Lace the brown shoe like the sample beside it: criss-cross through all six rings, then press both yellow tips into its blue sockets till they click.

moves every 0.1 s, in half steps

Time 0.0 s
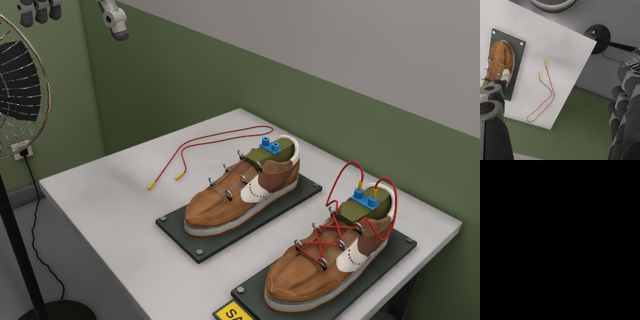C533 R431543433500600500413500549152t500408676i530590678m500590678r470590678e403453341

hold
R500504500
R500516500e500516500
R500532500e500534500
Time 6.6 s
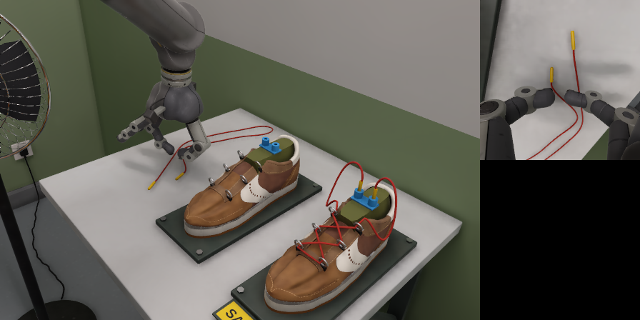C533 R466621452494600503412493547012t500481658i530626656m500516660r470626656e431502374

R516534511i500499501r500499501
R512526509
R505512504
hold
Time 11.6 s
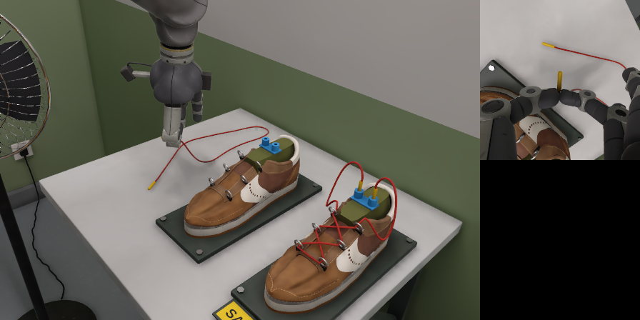C533 R468604442494599510511490599000t500487658i530596676m500509661r470596676e420491365

R500476480500560503500
R499480481501560502500
R497484480503560500500
R499490476504562499500
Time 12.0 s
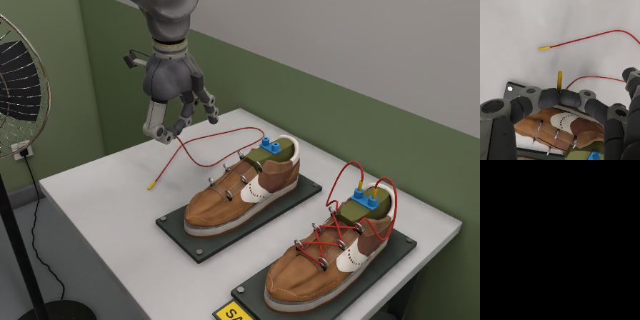C533 R468600438498599514555489583000t500487658i530596676m500509661r470596676e414487360

R499496476503562498500
R499500478504560495500
R499506478504560495500
R499508476504560495500
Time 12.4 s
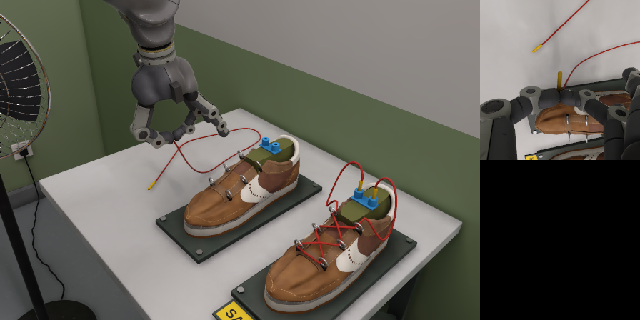C533 R468600433508598516586485548000t500487658i530596676m500509661r470596676e408484356

R501508474505560494500
R499508476505562494500
R499508478505562494500
R499508478505562494500
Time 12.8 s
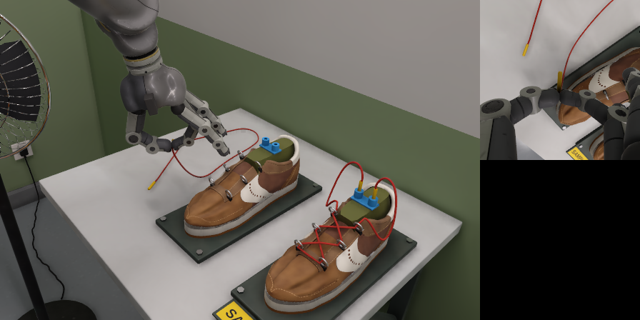C533 R468602427520597513598479503000t500487658i530596676m500509661r470596676e402482354

R501510477504560495500e467502509
R501510477504560495500
R499508478505562494500
R499508478505562494500
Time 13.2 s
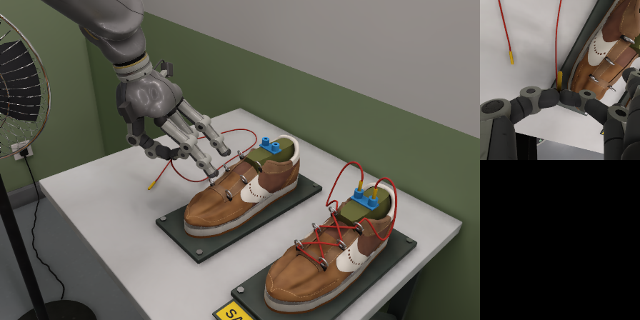C533 R468604422528596506588477458000t500487658i530596676m500509661r470596676e395483356

R501508477504560495500
R499506486502540496500
hold
R502500499
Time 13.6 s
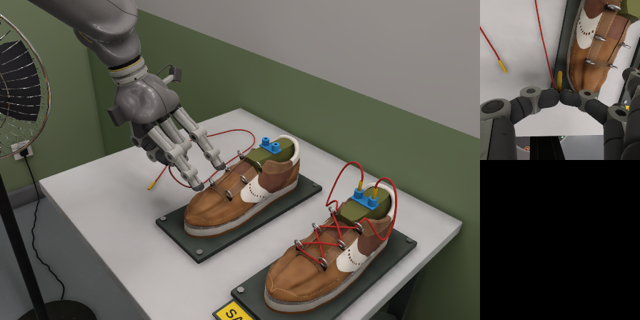C533 R468605419531595500575476438000t500487658i530596676m500509661r470596676e391484359

R503500500500500500500
hold
hold
R521506485495514504500
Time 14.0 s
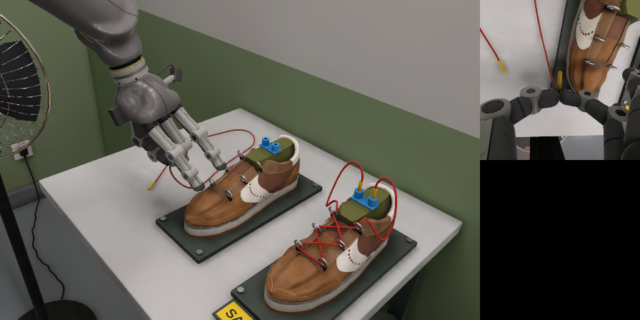C533 R469605419531595499574476437000t500487658i530596676m500509661r470596676e391484360

R542512469492526509500
R553514461492526509500
R557508456493520508500
R560504450495512504500
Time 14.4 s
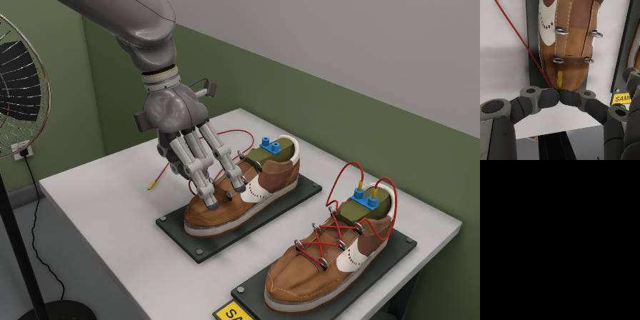C533 R480607410524596489563476426000t500487658i530596676m500509661r470596676e396488367

R569502446498506501500
R574500445
R575498447500500500500
R577500450
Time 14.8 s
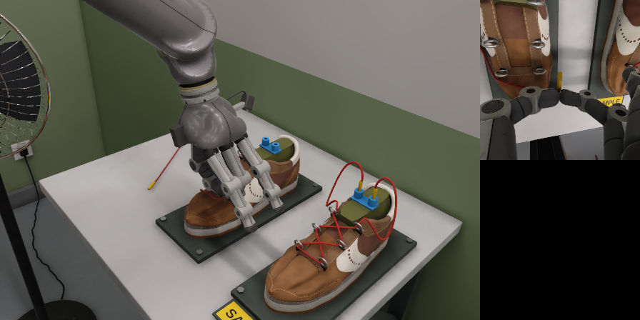C533 R497608398523597488562476425000t500487658i530596676m500509661r470596676e405489367

R579500452
R578500454
R572500459
R538502477
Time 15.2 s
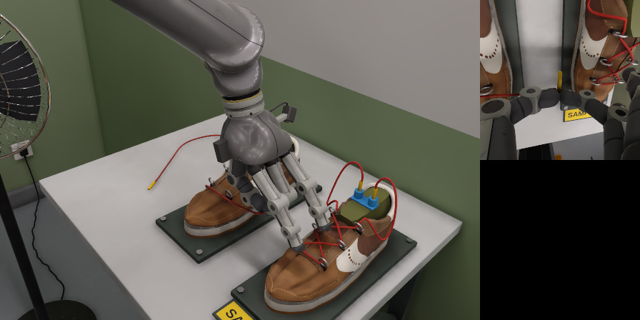C533 R513608388523597488562476425000t500487658i530596676m500509661r470596676e415492368

R496506501
R453506525
R430508537500496500500
R426508538503490500500
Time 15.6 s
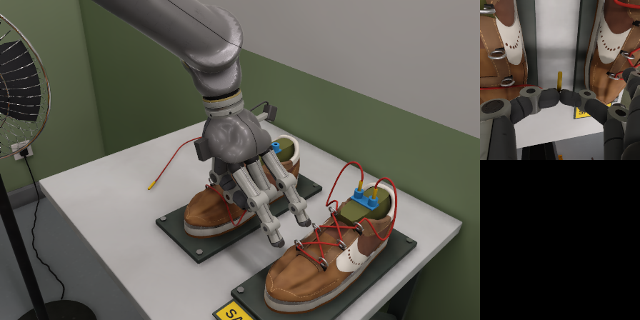C533 R502610394523597489564476427000t500487658i530596676m500509661r470596676e411490368

R430504537504486502500
R437500536504482502500
R445498536504478502500
R451502534505482504500
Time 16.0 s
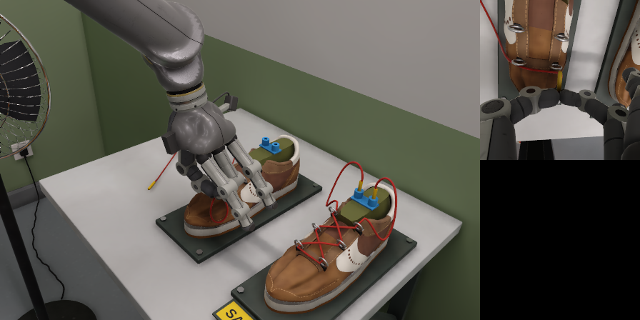C533 R489610402524597496574479436000t500487658i530596676m500509661r470596676e404486363

R455504533502488503500
R461508534501494502500
R465510533
R480506520
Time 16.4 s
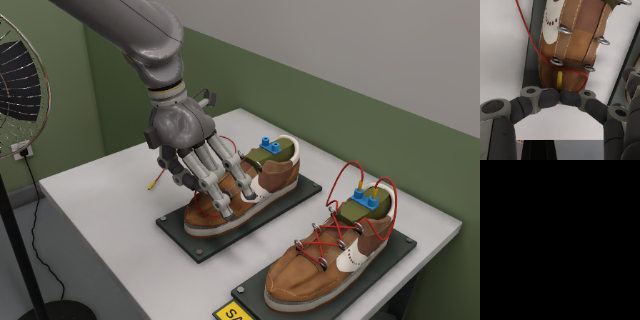C533 R481611409523597497577480439000t500487658i530596676m500509661r470596676e401486363

hold
R500500500
hold
R502502499
R504512499
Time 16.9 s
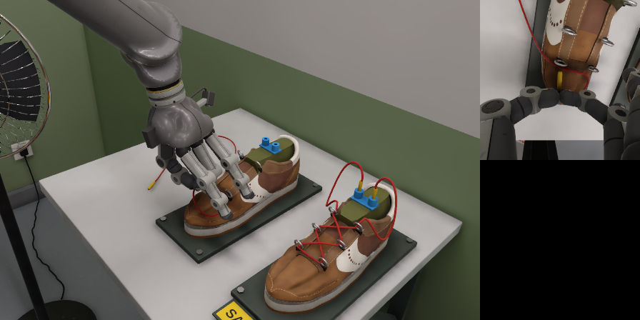C533 R481612409523597497577481439000t500487658i530596676m500509661r470596676e401486363

R506522501
R506518505
R507504510
R508498511
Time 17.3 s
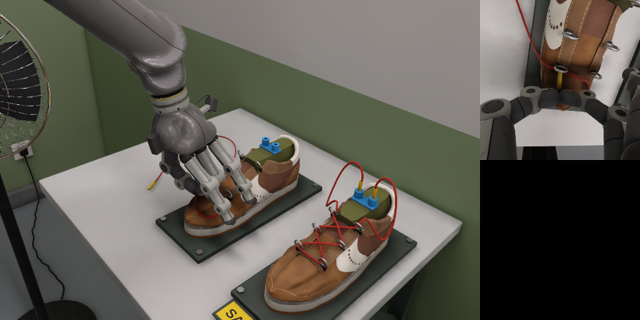C533 R482615410523597497577481439000t500487658i530596676m500509661r470596676e402488366

R508498511500498497500
R511500512504494492500
R512500513506492488500
R510500513506494488500
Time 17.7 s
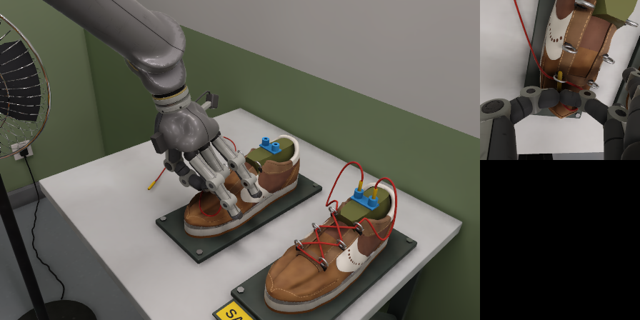C533 R484615413528596501578478441000t500487658i530596676m500509661r470596676e402488367

R510500513504496492500
R506500508
hold
hold
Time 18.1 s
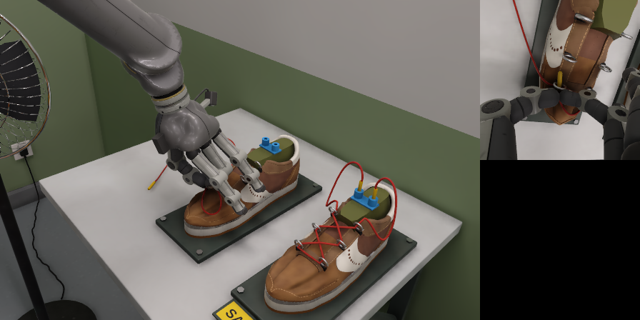C533 R486614415531595503578476442000t500487658i530596676m500509661r470596676e401488367

Rt500506496i500499500m500489494r500499500
Rt500500499i500501500m500499500r500499500
R500502500500498500500t500498500i500501500m500501500r500501500
Rt500497500i500501500m500503500r500501500
